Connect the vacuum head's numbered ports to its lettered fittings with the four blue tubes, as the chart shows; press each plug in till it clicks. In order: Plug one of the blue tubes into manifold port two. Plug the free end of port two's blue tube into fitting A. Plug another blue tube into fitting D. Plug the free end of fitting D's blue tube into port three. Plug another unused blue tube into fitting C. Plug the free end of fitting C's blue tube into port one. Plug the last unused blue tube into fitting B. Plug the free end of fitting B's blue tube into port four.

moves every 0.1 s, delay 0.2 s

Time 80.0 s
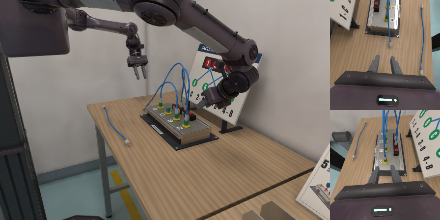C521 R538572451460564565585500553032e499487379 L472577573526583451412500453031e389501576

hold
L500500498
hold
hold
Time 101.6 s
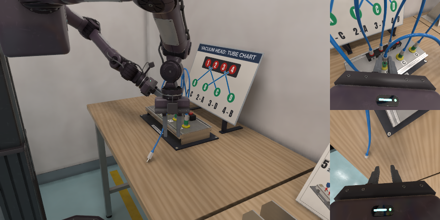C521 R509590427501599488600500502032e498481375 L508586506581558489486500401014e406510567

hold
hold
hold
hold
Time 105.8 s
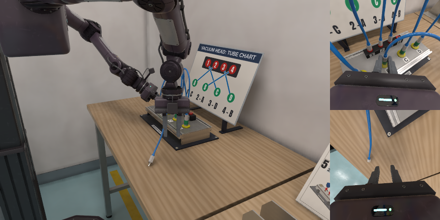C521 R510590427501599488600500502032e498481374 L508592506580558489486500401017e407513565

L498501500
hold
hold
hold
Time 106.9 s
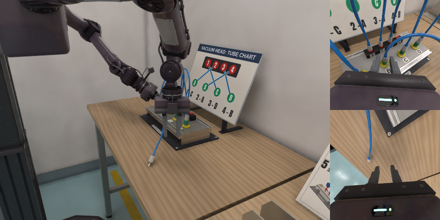C521 R509590427501599488600500502032e498481375 L508592506581558489486500401026e407513565

R492504497500503504500 L493495501
R484510493500506509500 L485489502
R473517488500510514500 L473479504e483485515
R467521485500513518500 L463470506
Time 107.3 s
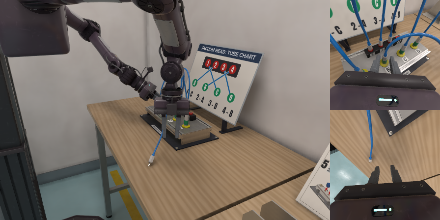C521 R507592426496599487600504499032e498481374 L506590506581558489486500401026e406512566

R471518487500511516500 L460462506
R480512492500508511500 L461458505500500500505
R490505496500504506500 L464457505e464475515
R497501499 L468460505e466475511
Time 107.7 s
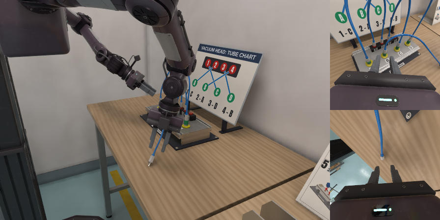C521 R496600420471595490595527482032e497486373 L490576508581558489486500401026e394505573

L477470504
L486482502
L493492501
hold
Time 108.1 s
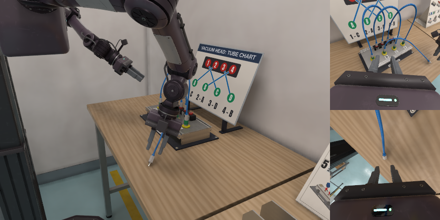C521 R494601420467594490593530480032e497488373 L478561510581558489486500401031e379495578

hold
L499499499
R498500500
R497506503
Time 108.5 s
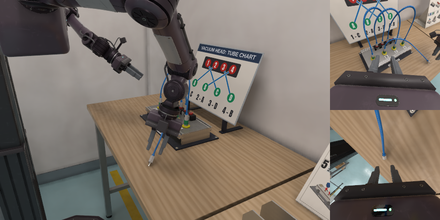C521 R495601420467594490593530480032e497488373 L477560510581558489486500401031e376494578

R496513505500500499500
R495518507
R494520508
R495517508
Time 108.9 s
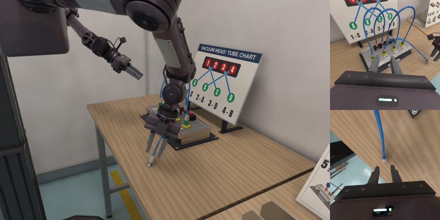C521 R493605421468594490594530480032e497489375 L477560510581558489486500401031e376494578

R496512506
R497506503
R498502500
hold
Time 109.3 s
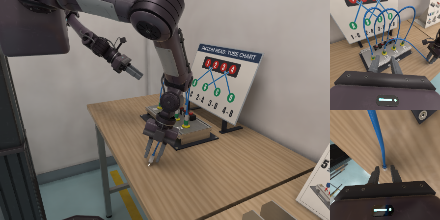C521 R492612424468594490594530480032e498494380 L477560510581558489486500401031e377494578

R499499500500500500468
L499500500
hold
hold
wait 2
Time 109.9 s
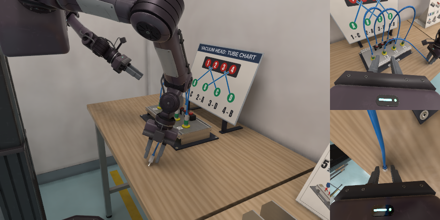C521 R492612424468594490593530480031e498495380 L477560510581558489486500401031e377494578

hold
hold
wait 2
R499491499502499499500
R501481500504497499500
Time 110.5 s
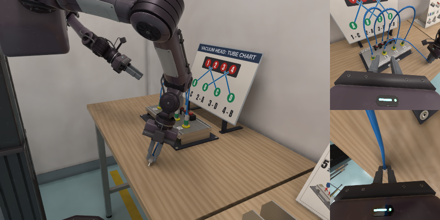C521 R492612424468594490593530480013e498495380 L477560510581558489486500401031e376494578

R510468504510493500500
R521460510515489500500e495477481
R535465518518487500500e499481492
R546473524519485500500e503488505
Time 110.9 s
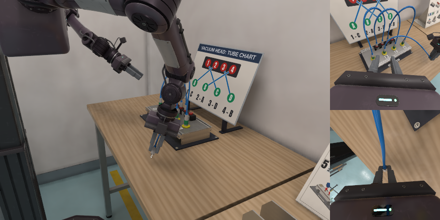C521 R495602426469595499595530491013e497490374 L477560510581558489486500401031e376494578

R550477530520485499500e508494514
R548479536521485499500e510497522
R541481541521485499500e512500529
R535481547521486498500
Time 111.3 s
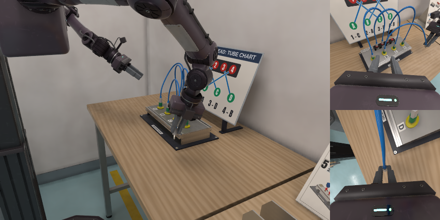C521 R515590438467592520593528522013e498483374 L477560510581558489486500401031e376494578

R527483553520486498500
R521486557519486499500
R517489559518487499500
R513491558517488499500
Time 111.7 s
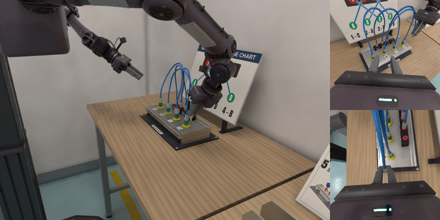C521 R531582463460582542584514552013e503485394 L477560510581558489486500401031e376494578

R505498551514490499500
R499507541510494499500
R493512526506497500500
R491512512
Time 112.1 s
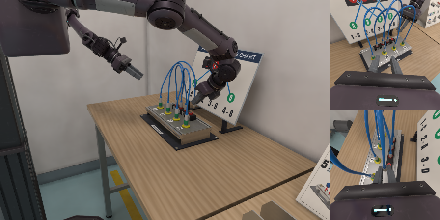C521 R535581484453573550575502566013e503490412 L477560511581558489486500401031e376494578

R494508503
hold
hold
hold
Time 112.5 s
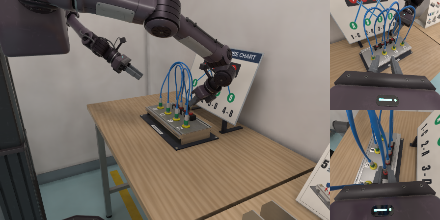C521 R532585490452571552574500567013e501496419 L477560510581558489486500401031e376494578

hold
hold
R498498498
R497498497
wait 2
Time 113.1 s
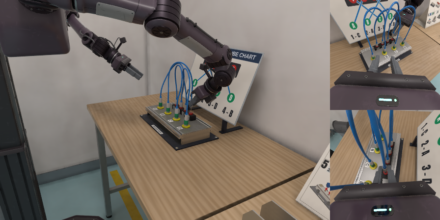C521 R532585490453571552574500567013e501495418 L477560510581558489486500401031e376494578

hold
R499503500
R500506500
R499507500
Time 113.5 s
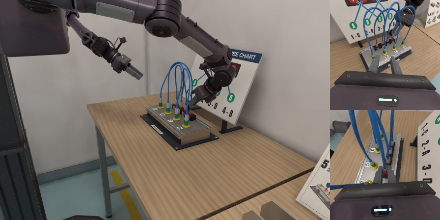C521 R532585490453571552574500567013e501496419 L477560510581558489486500401031e376494578

R498508499
R498507499
R498505498
R498504499
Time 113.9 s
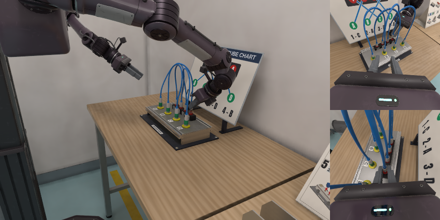C521 R533588490452571552574500567013e500498421 L477560510581558489486500401031e376494578

hold
hold
hold
R498503499
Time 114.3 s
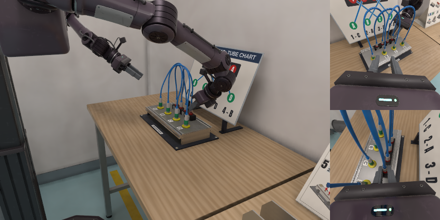C521 R533590490452571552574500567013e499500422 L477560510581558489486500401031e376494578

R498506499
R499508500
R499510500
R498510500
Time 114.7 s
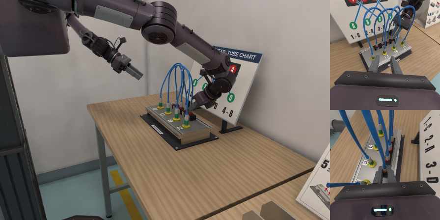C521 R533591490452570553574500567013e498502424 L477560510581558489486500401031e376494578

R499509499
hold
R499507499
R498504500
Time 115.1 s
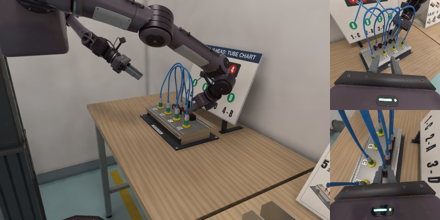C521 R533592490452570553574500567013e497503426 L477560510581558489486500401031e377494578

R498500500
R498498500
R499497500
hold
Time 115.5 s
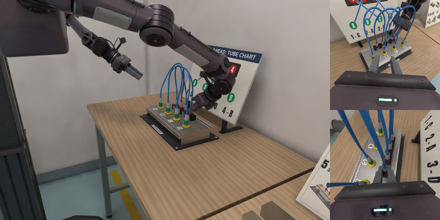C521 R533592490452570552574500567013e498502425 L477560510581558489486500401031e377494578

hold
hold
hold
R499497500500501499514
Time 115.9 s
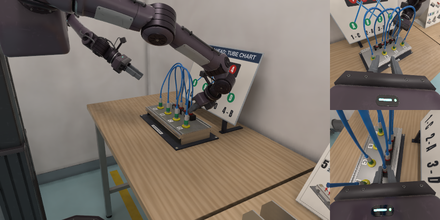C521 R533592490452571552574501567013e498501424 L477560510581558489486500401031e376494578

hold
R499497499501500500500
hold
hold
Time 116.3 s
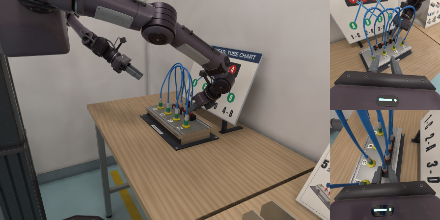C521 R533592490453571552574500567025e499501423 L477560510581558489486500401031e376494578

hold
hold
R501493494
R506485489
R514473481
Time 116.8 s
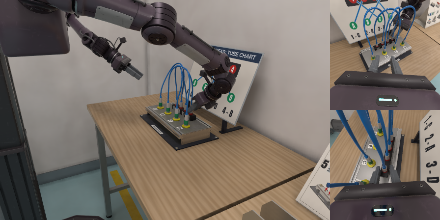C521 R533591490452571552574500567027e498501423 L477560510581558489486500401031e376494578

R518464475
R521455473
R519451474500500500505
R517451476
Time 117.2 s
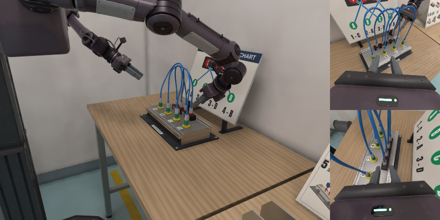C521 R541579482453571552574500567027e502494418 L477560510581558489486500401031e376494578

R515455479
R510467485
R506479490
R502490495
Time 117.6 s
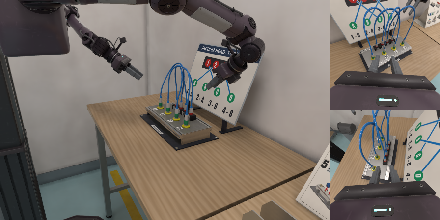C521 R550557472453571553574500567032e504479412 L477560510581558489486500401031e376494578

R499496498
hold
hold
hold
hold
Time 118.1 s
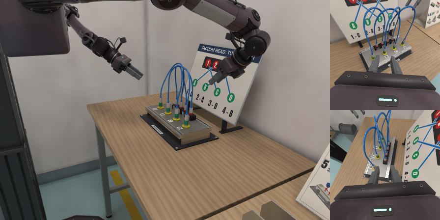C521 R551555470453571552574500567032e504478412 L477560510581558489486500401031e376494578

hold
hold
R498500500
hold
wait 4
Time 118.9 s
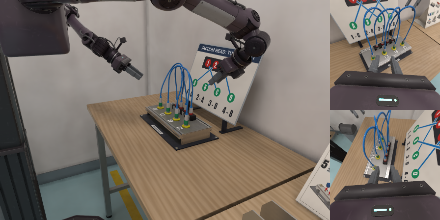C521 R551555471453571552574500567032e504478413 L477560510581558489486500401031e376494578

hold
hold
hold
hold
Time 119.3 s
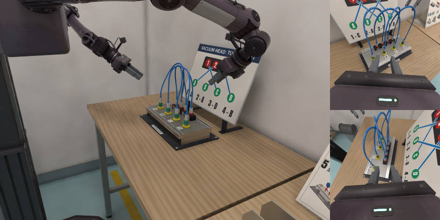C521 R551555471453571552574500567032e504478413 L477560510581558489486500401031e376494578

hold
hold
hold
hold
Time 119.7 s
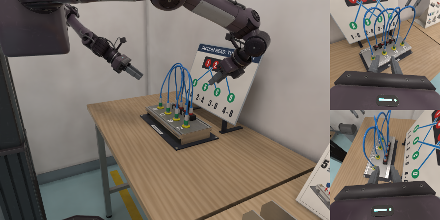C521 R551555471453571552574500567032e504478413 L477560510581558489486500401031e376494578

done
